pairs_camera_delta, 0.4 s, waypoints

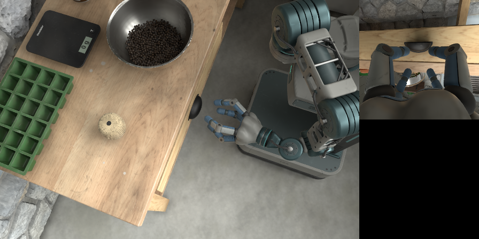R 119 -13 1074, -83 -39 39, -52 31 -79, 68, tips 0 -44 158, 44 0 158, 0 44 158, -44 0 158. Camera 1112, -8 -28 -96

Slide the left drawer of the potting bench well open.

position x=-36 y=-16 z=+37 rotation rx=+7.1 ry=-5.2 rz=+0.3 grip=-1 thumb thumb_x=+0 thumb_y=+0 thumb_z=+0 index index_x=+0 index_y=+0 index_z=+0 middle middle_x=+0 middle_y=+1 middle_z=+0 ring ring_x=-1 ring_y=+0 ring_z=+0
